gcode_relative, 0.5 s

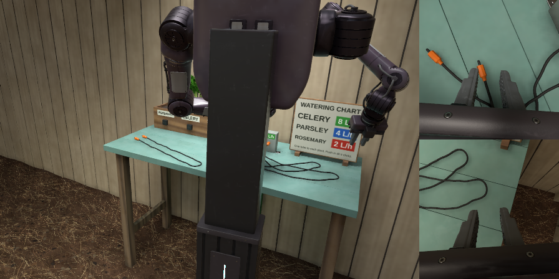R 385 -358 1019, 52 9 -85, 18 -98 0, 28. L 472 77 928, 31 40 -86, 80 -60 1, 28. Base. Camera -768 -128 1394, 90 27 -35, 30 -95 3

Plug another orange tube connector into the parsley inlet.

T1 G91 G1 X0.0 Y-0.4 Z-0.1
T2 G91 G1 X-5.5 Y-15.7 Z-26.3 A-0.3 B0.5 C18.4 S28.4
